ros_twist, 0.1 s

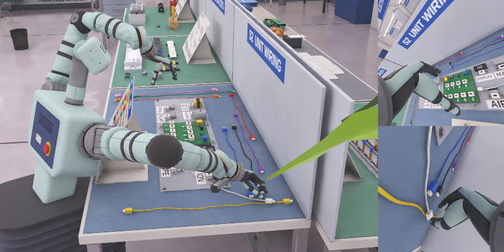R 521 -522 832, 36 -68 -64, 85 52 -8, 17, tips 13 18 104, 13 60 105, 5 36 62. L 467 -15 1102, 0 0 -100, -100 0 0, 81, tips 13 10 103, 18 -89 104, 3 -89 105. Base. Camera -397 -1416 1660, 52 75 -42, 82 -58 -2

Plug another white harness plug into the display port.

right_twist: {linear: {x: 0.019, y: -0.043, z: -0.065}, angular: {x: 0.00, y: 0.00, z: 0.00}}
right_gripper: {position: 0.014}
right_thumb: {thumb_x: 0.000, thumb_y: 0.026, thumb_z: 0.000}
right_index: {index_x: 0.000, index_y: -0.025, index_z: 0.000}
right_middle: {middle_x: 0.000, middle_y: 0.000, middle_z: 0.000}
left_twist: {linear: {x: 0.000, y: 0.000, z: 0.000}, angular: {x: 0.00, y: 0.00, z: 0.00}}
left_gripper: {position: 0.081}
left_thumb: {thumb_x: 0.000, thumb_y: 0.000, thumb_z: 0.000}
left_index: {index_x: 0.000, index_y: 0.000, index_z: 0.000}
left_middle: {middle_x: 0.000, middle_y: 0.000, middle_z: 0.000}
cmd_vel: {linear: {x: 0.000, y: 0.000}, angular: {z: 0.00}}
